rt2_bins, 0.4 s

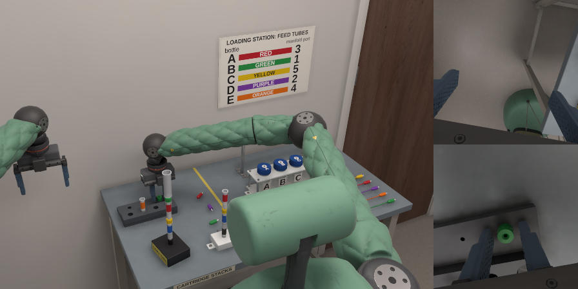R 855 65 31, 0 0 -100, 7 -100 0, 32. L 750 423 237, 0 0 -100, 0 -100 0, 110. Camera -425 349 1008, 80 -31 -50, -36 -93 1

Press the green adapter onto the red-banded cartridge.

0 128 128 130 128 128 128 255 128 128 128 128 128 128 0
